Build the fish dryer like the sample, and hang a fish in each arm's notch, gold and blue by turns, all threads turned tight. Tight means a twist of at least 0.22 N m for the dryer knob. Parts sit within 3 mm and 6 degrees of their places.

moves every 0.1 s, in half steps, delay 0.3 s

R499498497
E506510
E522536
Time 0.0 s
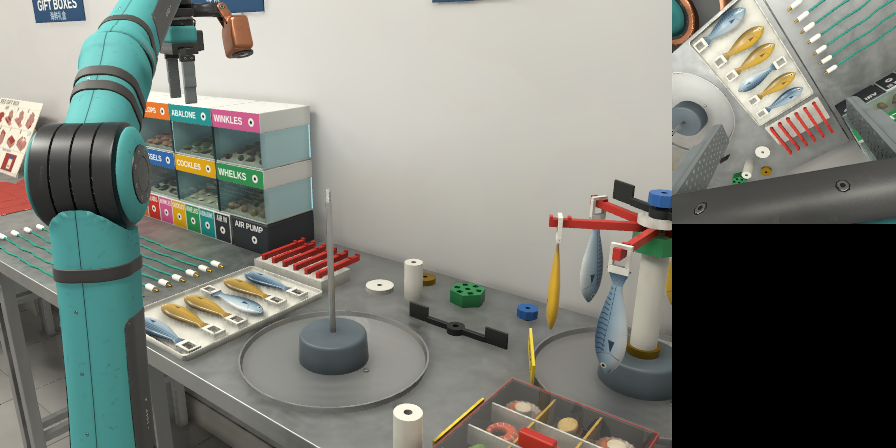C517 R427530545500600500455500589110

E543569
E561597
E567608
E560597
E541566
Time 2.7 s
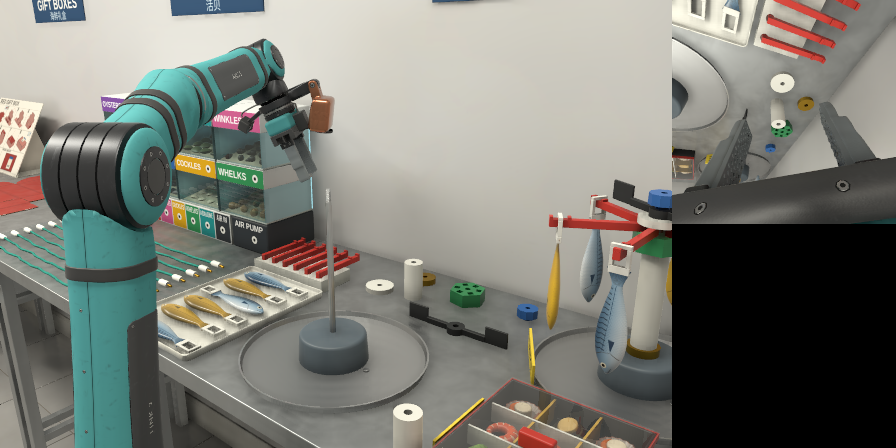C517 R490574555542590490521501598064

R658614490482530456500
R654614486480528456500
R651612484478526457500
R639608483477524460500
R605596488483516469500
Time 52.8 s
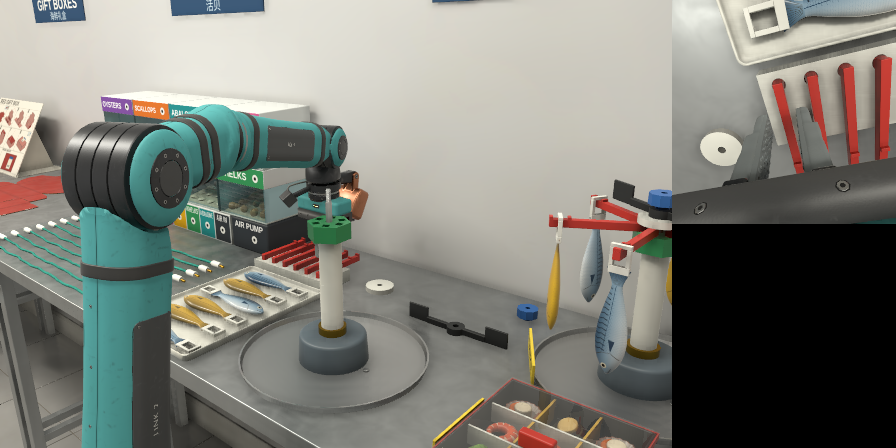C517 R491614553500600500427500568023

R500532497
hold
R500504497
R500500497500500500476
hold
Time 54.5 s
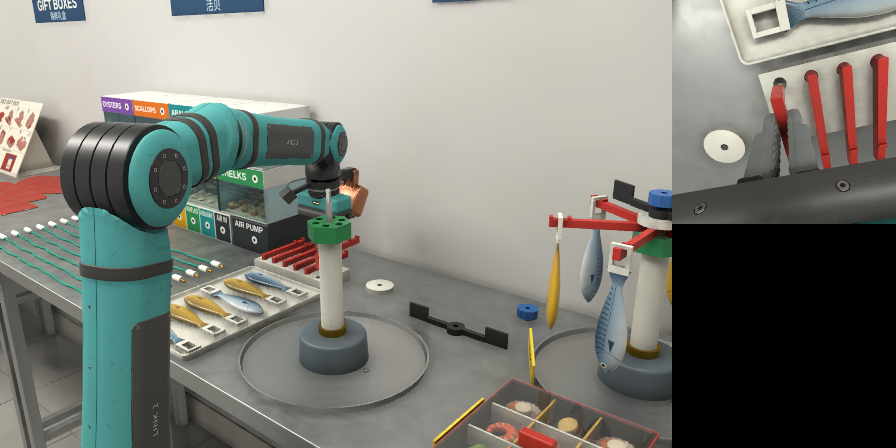C517 R491609552500600500427500568009

R532396351500578500500
R534402342500584500500
R535406339498586499500
R535406339498586499500
R536406340498586499500
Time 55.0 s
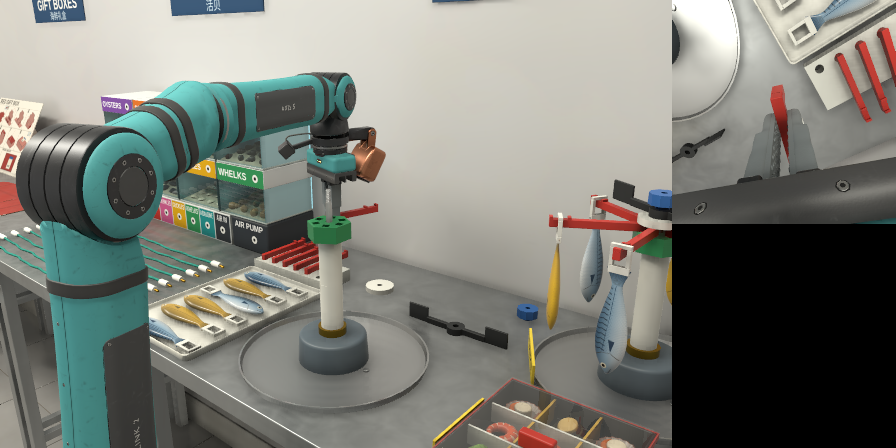C517 R496585532500600501456499590009

R535406339498588500500
R530412337498588500500
R523420334498590500500
R505438334498590500500
R490460344498586501500
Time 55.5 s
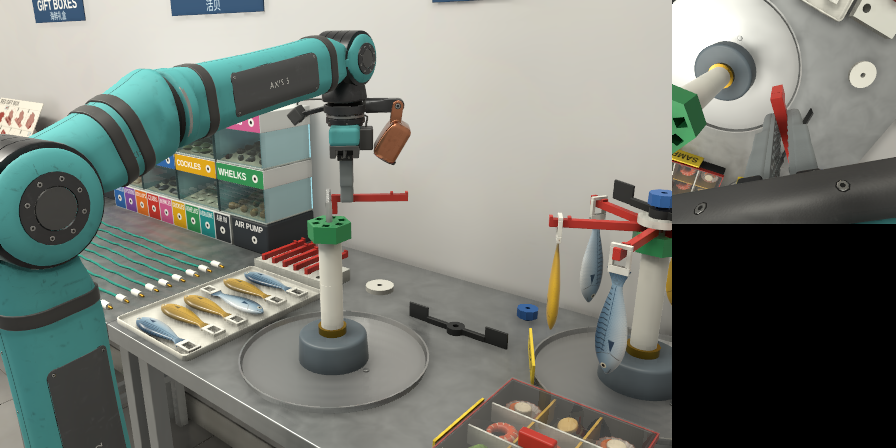C517 R504566499500600501519499598009

R482496379498568501500
R483522419498546501500
R490530457
hold
hold
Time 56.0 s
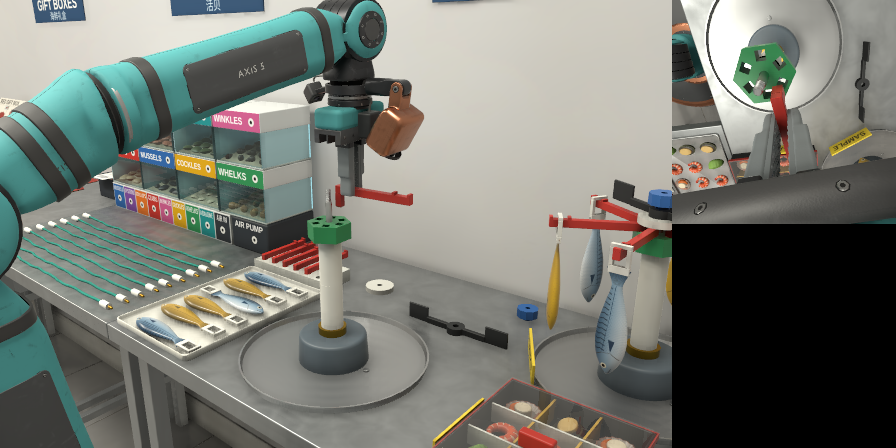C517 R503558473499600501563499578009

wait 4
R497500500
R496500501
hold
R497498500
hold
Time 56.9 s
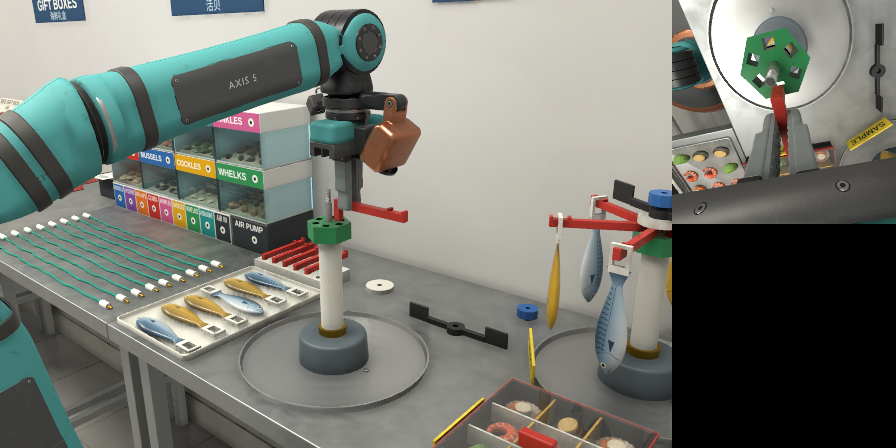C517 R502562470499600500568500573009

hold
R499500499
R499506499
R500510500
R500512500
R500514500
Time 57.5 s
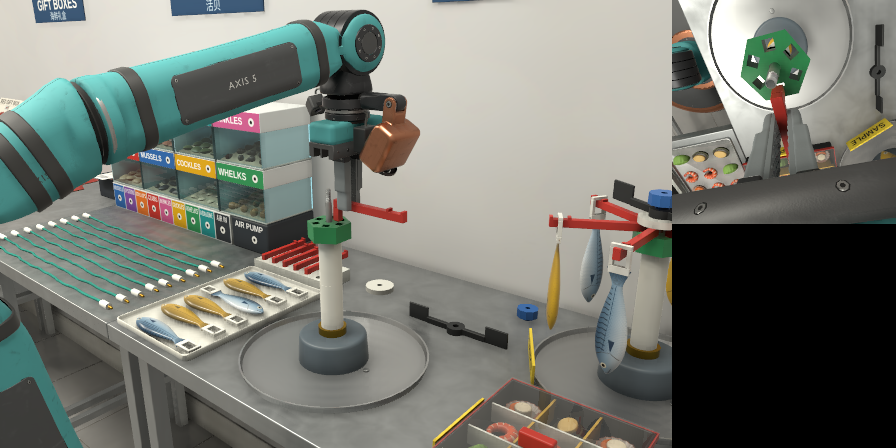C517 R502562470499600500568500573009

R499514499
R499514499
R499512499
R499514499
R499514499
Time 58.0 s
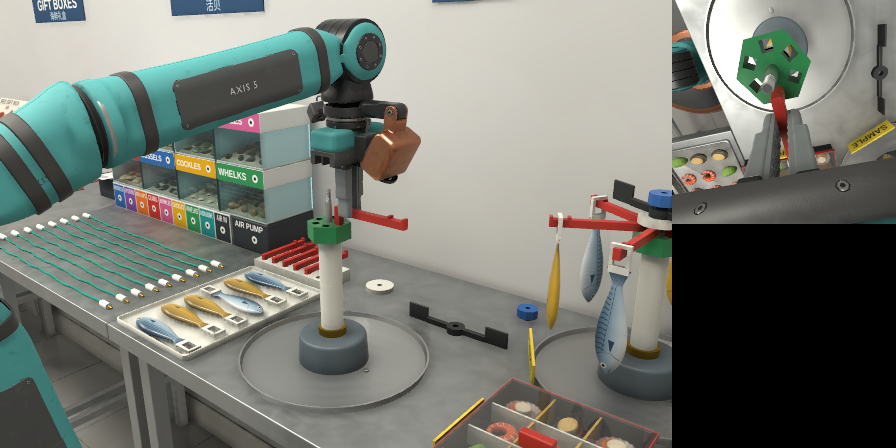C517 R502565470499600500568500573009

R497514497
R497512497
hold
hold
hold
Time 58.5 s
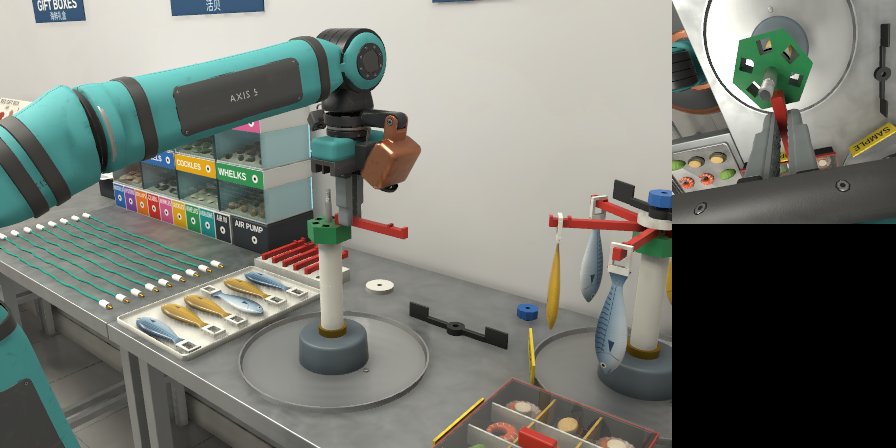C517 R503568470499600500568500573009

R497498500501498501515
hold
hold
R499498499500500500500
hold
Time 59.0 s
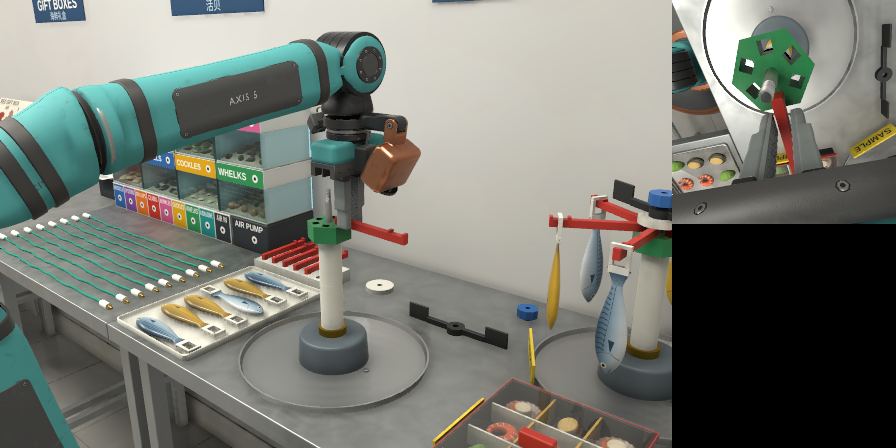C517 R502569470499600501568500573023

R501480507500498500500
R502456520500492500500
R507456561500478500500
R513476607499460499500
R509510645499442498500
R501540666499430498500
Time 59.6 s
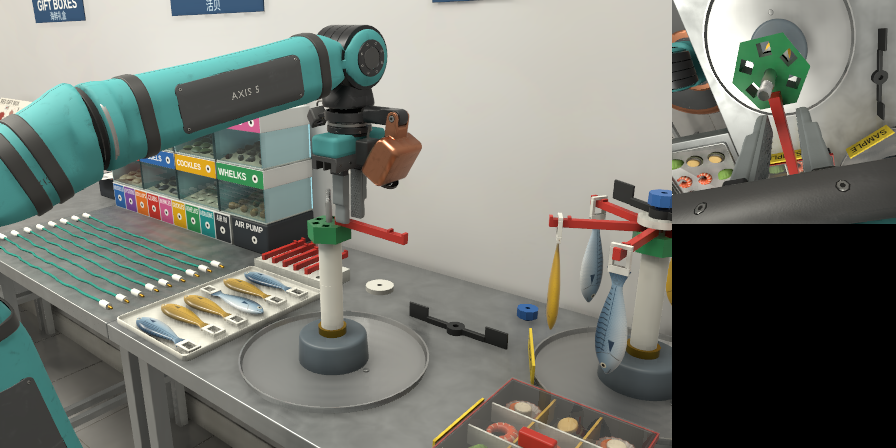C517 R503566471499600501566500575024

R482564667500422500500
R467580661503418501500
R454592656503416501500
R450596652502414501500
R448600649502414500500
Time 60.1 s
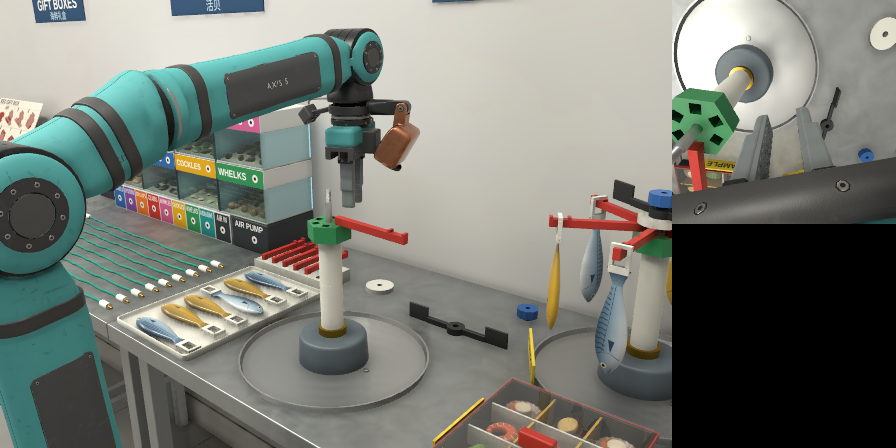C517 R504570499499600499531501595024

R447600650502414500500
R448600648504416500500
R448600649504416501500
R449600645504418501500
R451598638502420501500
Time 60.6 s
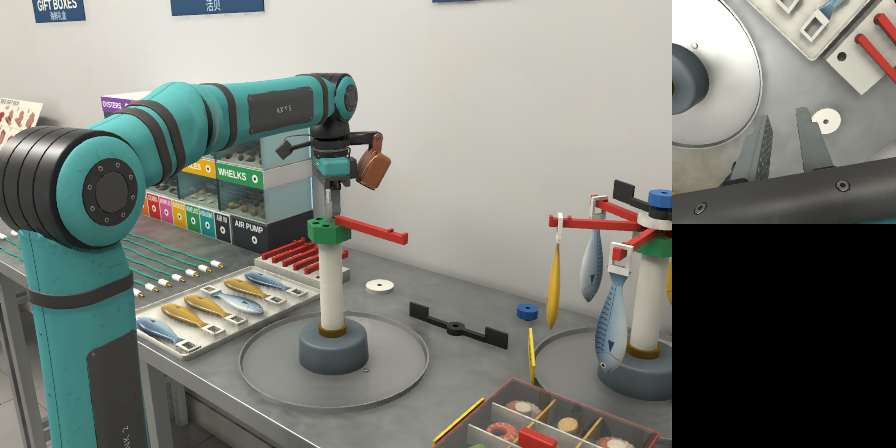C517 R494589529500600499475501597024

R462590608502438501500
R475580571502458501500
R486556533
hold
hold
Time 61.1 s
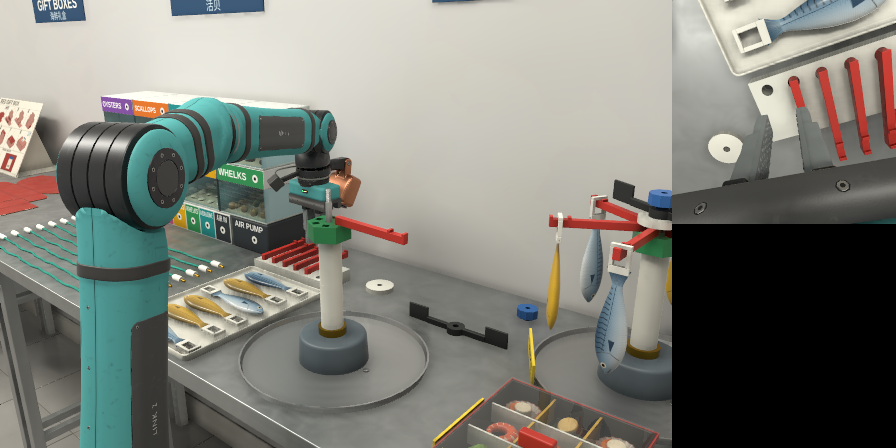C517 R486608556500600499431501572024

hold
hold
hold
hold
hold
hold
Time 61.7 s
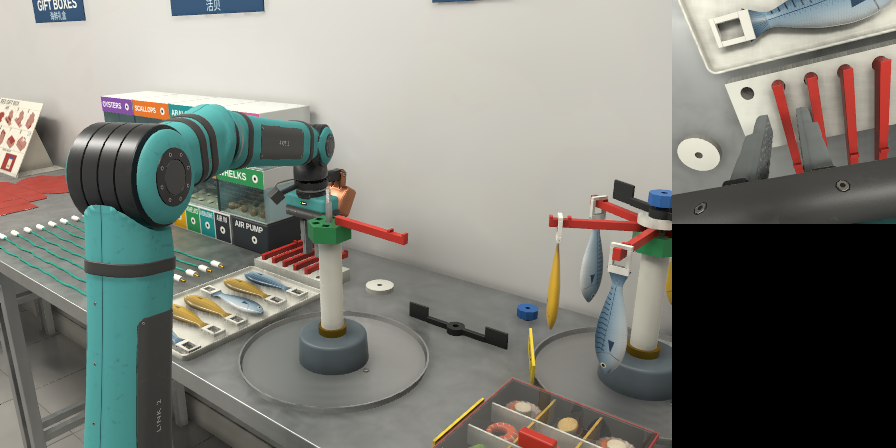C517 R485614558499600500427500568024

R502496496
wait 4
R499516499501498499500
R499536499
R499548499
R499548499
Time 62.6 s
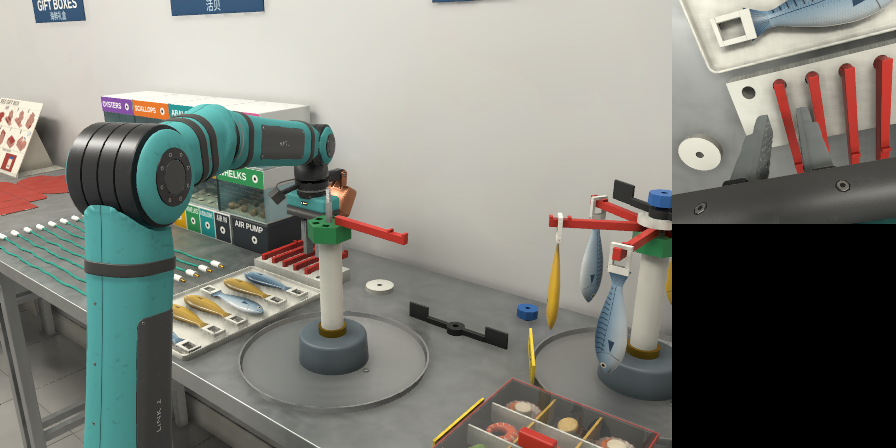C517 R485613558499600500427500568024

R499532499500500500500
hold
hold
R499498499500500500476
hold
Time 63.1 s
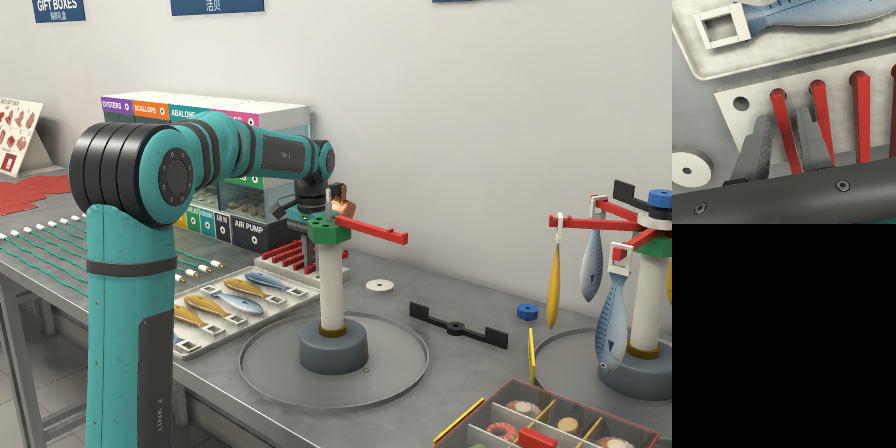C517 R485622558500600500426500567024

hold
hold
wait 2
R499472496
R499444496
R499402496
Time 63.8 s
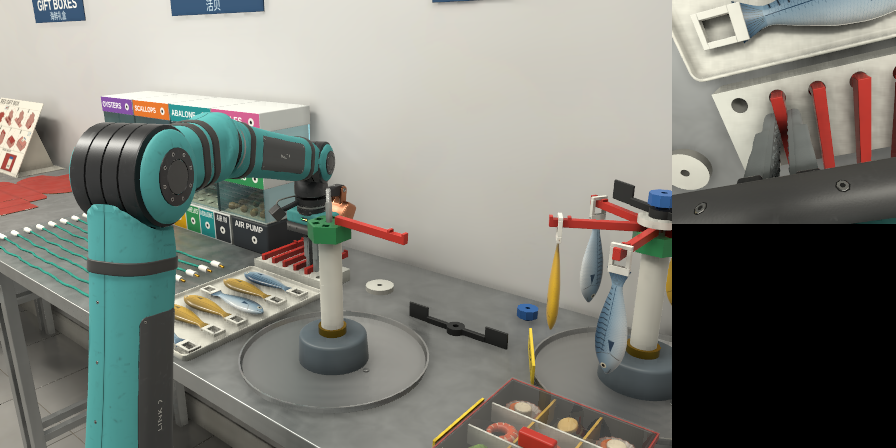C517 R485622558500600500426500567009

R499374490500496500500
R500358465500480500500
R501356432500460500500
R501370391500436500500
R502386362500418500500
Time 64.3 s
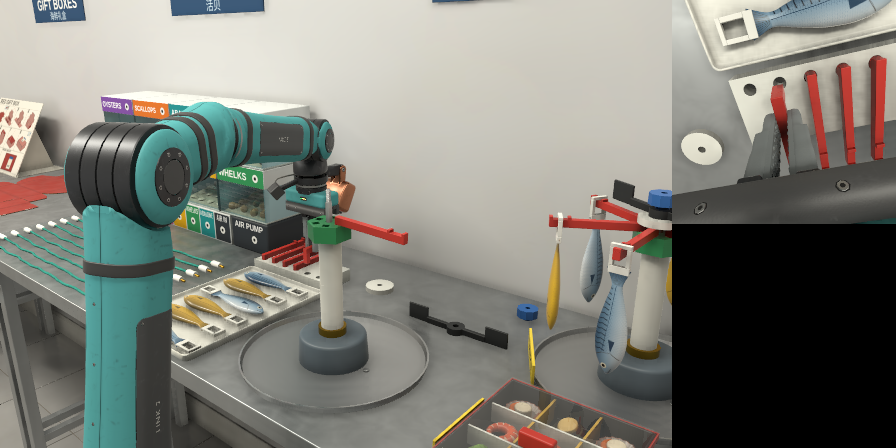C517 R485608558500600500425500567009

R504400343500408500500
R504408335500402500500
R504410334500400500500
R503410334498400500500
R504410333498400500500
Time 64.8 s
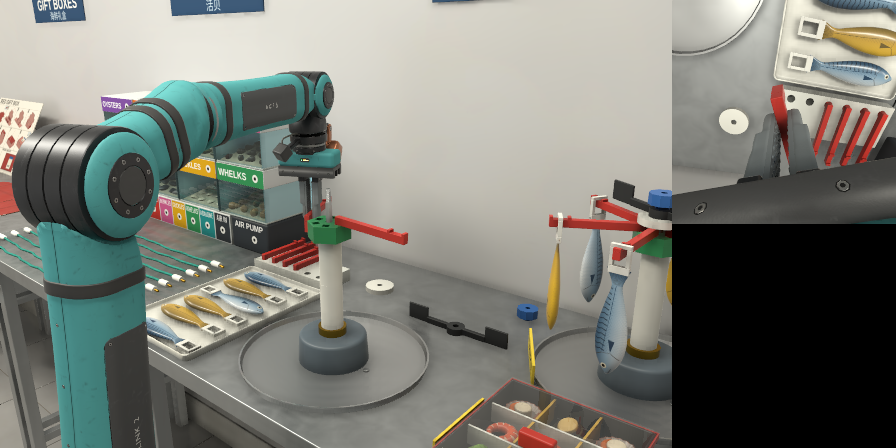C517 R485585536500600500403500526009

R502410334498400500500
R501412337498402500500
R502420346498408499500
R502454377498426499500
R501488413498448499500
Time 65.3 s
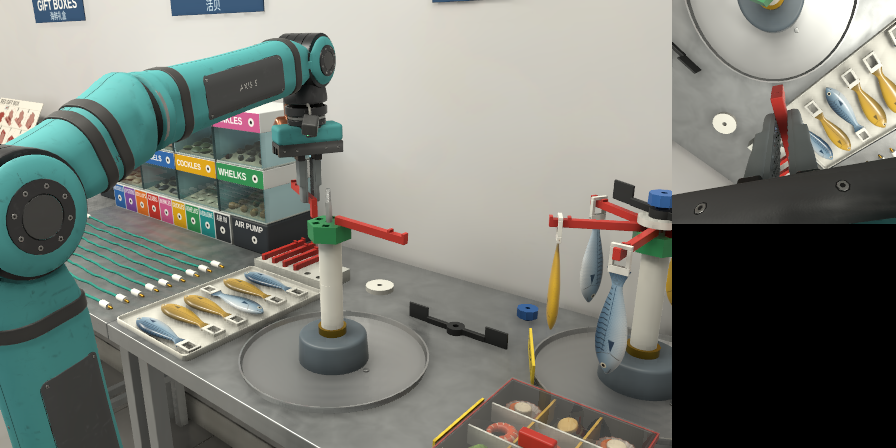C517 R486568504500600500408500460009

R501508453
R500510477
R500504492500496500500
hold
hold
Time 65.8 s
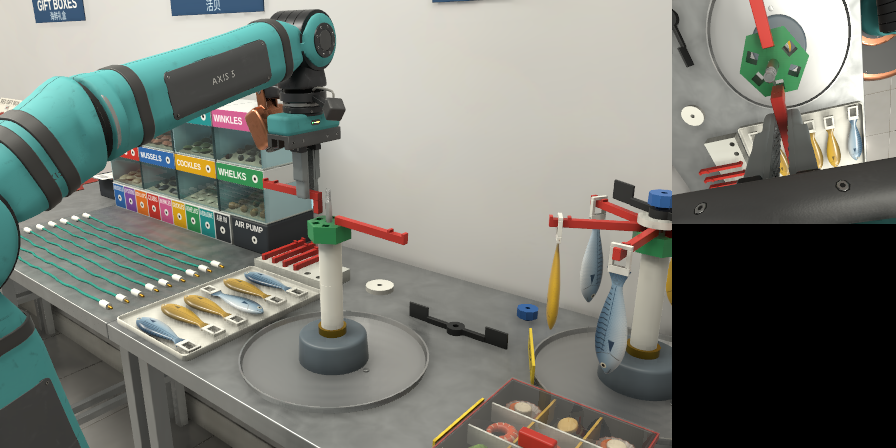C517 R487562484500600500432500427009

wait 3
R497498500
hold
R497500500
hold
hold
R499500499
R499504501
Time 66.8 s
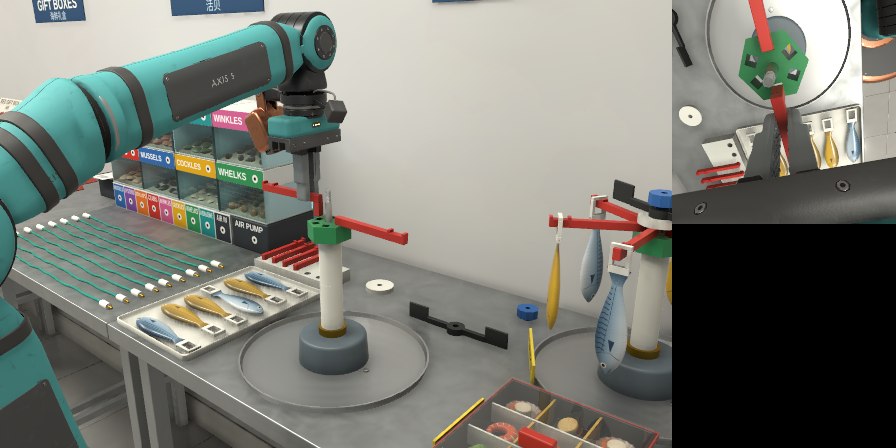C517 R487562484500600500433500426009

R499508501
R499512501500500497500
R499514499
R499514499
R499514499
R499514499
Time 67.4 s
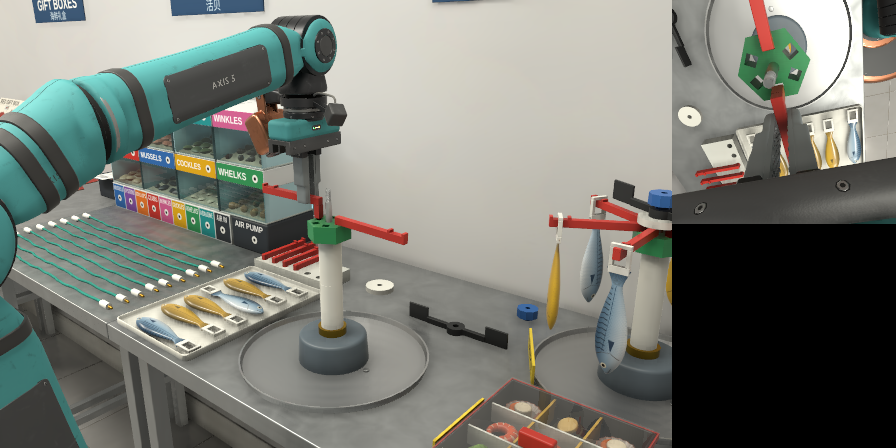C517 R487564485500600500433500426009

R499514499
R499514499
R499514499
R499512499
hold
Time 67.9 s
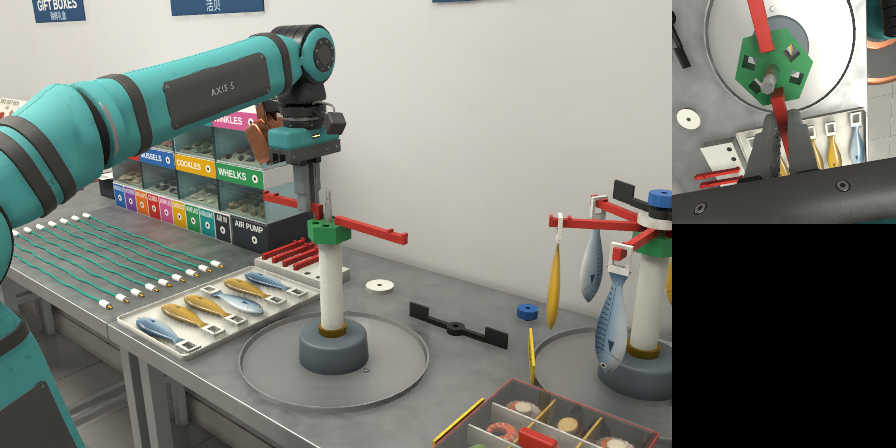C517 R487567485501600500433501426009

hold
R497500497
hold
hold
hold
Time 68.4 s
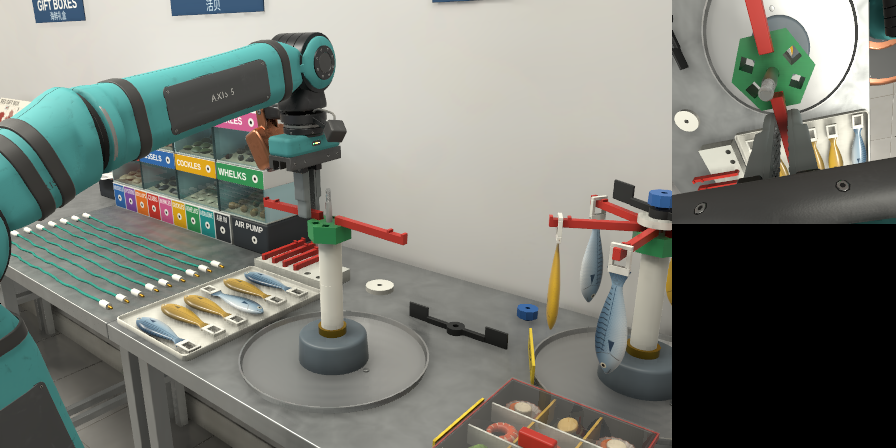C517 R487569485501600500433501426009

R499500499500500500515
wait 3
R499492501
R498470513500494500500
R500456533500482500500
R502470579500458500500
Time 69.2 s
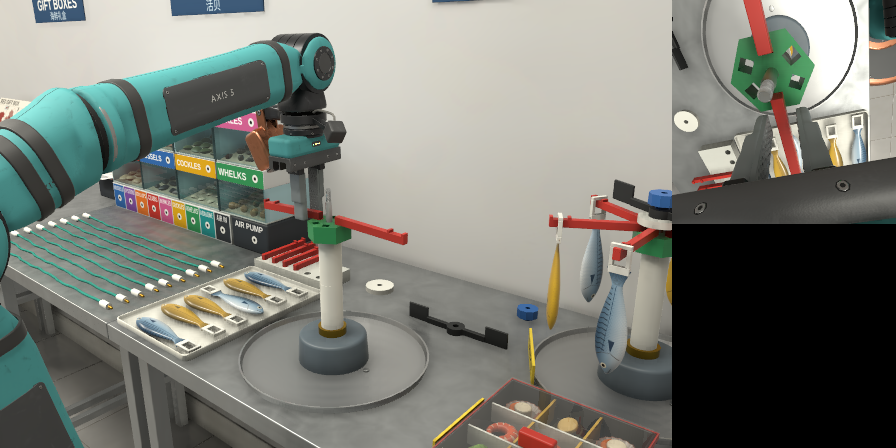C517 R487569484501600500433501426024

R502502625499436498500
R499540658499418498500
R492564669499410498500
R484584666500406500500
R478598662501406502500
